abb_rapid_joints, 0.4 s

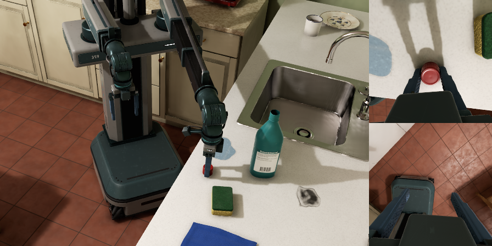R joints 0 2 18 0 -90 0, 472 -171 927, 0 0 -100, -1 -100 0, 80. L joints -11 203 210 0 -90 70, 849 14 927, 0 0 -100, 86 -52 0, 34. Torso joints 676. Camera 1739 -471 1971, -70 31 -64, 37 93 4
T_ROB_R: MoveAbsJ [0.2,2.2,17.8,0.0,-89.9,0.3], vmax, fine, tool0;
T_ROB_R: g_MoveTo 80.0;
T_ROB_L: MoveAbsJ [-11.0,203.1,209.6,0.1,-90.1,69.9], vmax, fine, tool0;
T_ROB_L: g_MoveTo 34.2;
Set_torso [676.4];

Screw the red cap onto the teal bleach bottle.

T_ROB_L: g_MoveTo 0.0;
Set_torso [684.9];
